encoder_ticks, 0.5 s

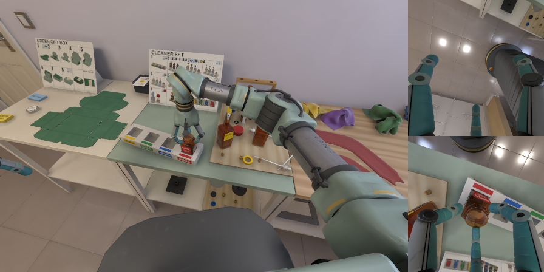R joints 80 10 -78 77 -143 121 148, 545 -8 114, 0 0 -100, 56 83 -1, 54, tips 0 -35 146, 30 18 147, -30 17 147. L joints 127 86 -100 124 -128 143 -74, 304 430 276, 0 0 -100, 50 -87 0, 142, tips 0 82 147, 71 -41 147, -71 -41 147. Torso joints 354. Base. Head -8 47. Camera 105 -8 589, 68 -10 -73, -14 -99 0
2960,2157,1159,2923,419,3422,3734,54,0,-35,146,30,18,147,-30,17,147,3496,3022,907,3464,593,3674,1203,142,0,82,147,71,-41,147,-71,-41,147,354,0,0,2048,1958,2579

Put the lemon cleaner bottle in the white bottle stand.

3090,2295,1083,2963,574,3393,3188,29,0,-22,144,15,9,142,-14,9,142,3497,3022,907,3464,594,3674,1203,142,0,82,147,71,-41,147,-71,-41,147,355,0,0,2048,1958,2579
